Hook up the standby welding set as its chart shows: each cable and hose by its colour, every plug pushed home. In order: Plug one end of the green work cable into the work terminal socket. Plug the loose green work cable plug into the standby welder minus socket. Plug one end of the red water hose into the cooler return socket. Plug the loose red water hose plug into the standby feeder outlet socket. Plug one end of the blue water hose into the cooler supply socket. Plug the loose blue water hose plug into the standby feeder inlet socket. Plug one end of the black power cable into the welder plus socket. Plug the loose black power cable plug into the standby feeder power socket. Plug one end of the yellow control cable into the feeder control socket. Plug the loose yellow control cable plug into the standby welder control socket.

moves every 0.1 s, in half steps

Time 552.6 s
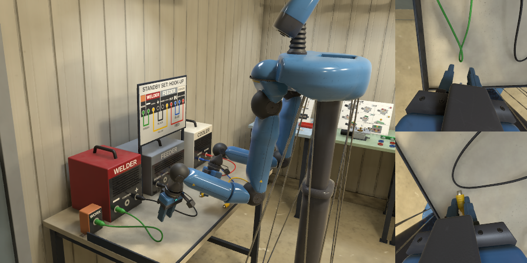C517 R515697629468591473436500577017e611657658 L476686557474594522565501576034e565657561

R418480454500530500500
R416486495500540500500
R421494541500550500500
R427500578500558500500
R432504596500562500500
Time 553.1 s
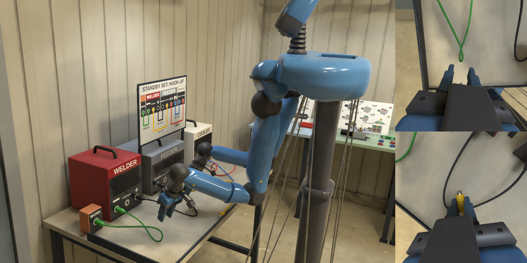C517 R493694631461591488473501596017e593654654 L476686557474594522565500576034e565657561

R435504601502562500500
R437504603502560500500
R439506599502560500500
R440506596502558500500
R445504590500554502500
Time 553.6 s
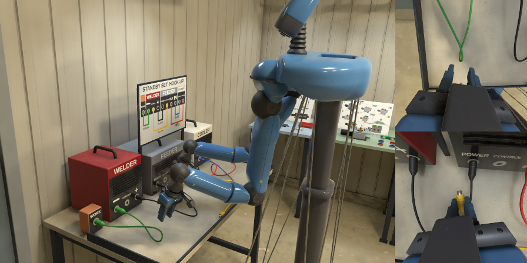C517 R475696659462592512530500595017e577648656 L476686557474594522565501576034e565657561

R462502567500540502500
R478500542502524500500
R491500522502512500500
hold
hold
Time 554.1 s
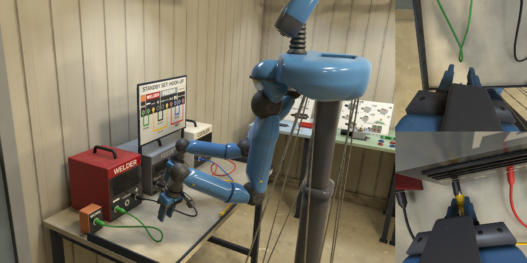C517 R468696669465591520550500587017e569644658 L476686558474594522565501576034e565657561

hold
R506498511
R514500524
R521504541500500502500
R525510553
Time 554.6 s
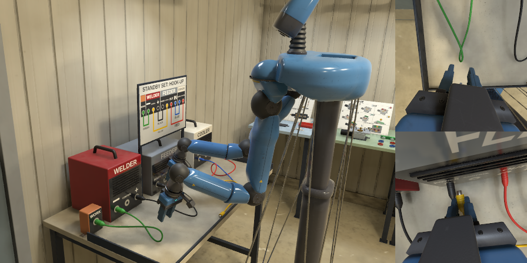C517 R471696674464591520550500587017e572645660 L476686557474594522565500576034e565657561

R517524554
R504536548
R495536531
R488530514
R487518508
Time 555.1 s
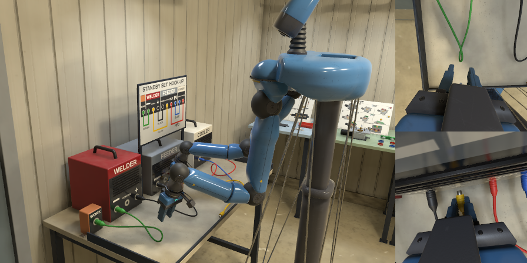C517 R472705685464591520550500587017e573645664 L476686558474594522565501576034e565657561

R487504508500500502500
R487498508
R485498508
R481496511
R476498514
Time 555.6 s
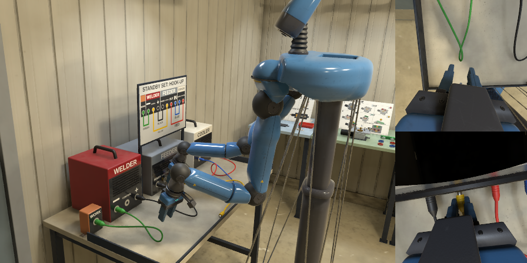C517 R470706686465591520549500587017e569643665 L477685557473594522565501576034e565657561

hold
hold
hold
R487498508
R495498505
